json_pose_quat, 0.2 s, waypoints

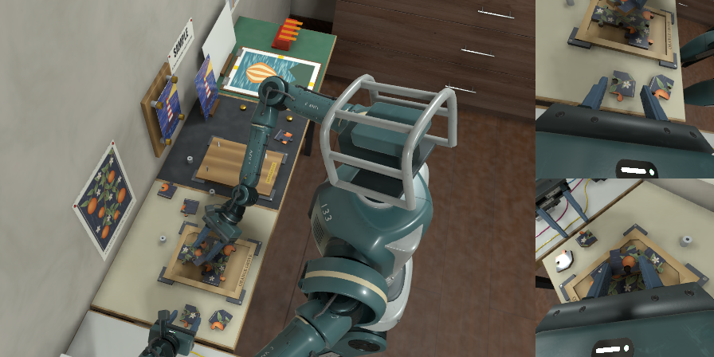R 447 51 69, 41 66 -63, 85 -53 0, 48. L 427 249 42, -1 -77 -64, -100 1 0, 58. Base. Camera 106 626 1391, 14 -55 -83, -96 -28 2
{"right": {"position": [0.447, 0.051, 0.069], "rotation": [0.210, -0.788, -0.440, -0.377], "gripper": 0.048}, "left": {"position": [0.427, 0.249, 0.042], "rotation": [0.301, 0.637, -0.645, 0.297], "gripper": 0.058}, "base": [0.000, 0.000, 0.000]}

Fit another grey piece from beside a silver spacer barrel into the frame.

{"right": {"position": [0.375, 0.034, 0.056], "rotation": [0.286, -0.680, -0.592, -0.325], "gripper": 0.040}, "left": {"position": [0.427, 0.248, 0.042]}, "base": [-0.001, 0.000, 0.000]}
